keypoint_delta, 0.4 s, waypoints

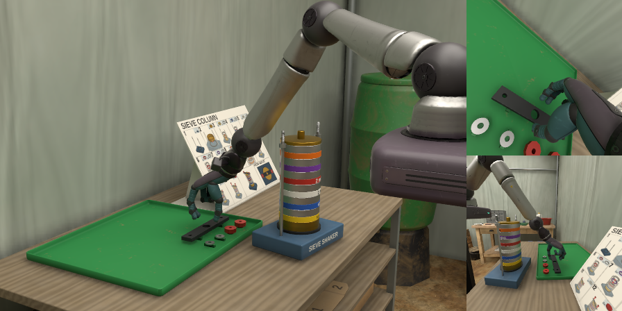R -73 498 1438, 0 100 0, -87 0 49, 47, tips 15 16 124, 24 77 126, 7 78 125, -10 40 66, -22 39 60. Base. Camera 551, 0 23 97, 100 0 0

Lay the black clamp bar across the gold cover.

R500525498503500499496499504t500500500i500500500m500500500r500500500l500500500 B500500500
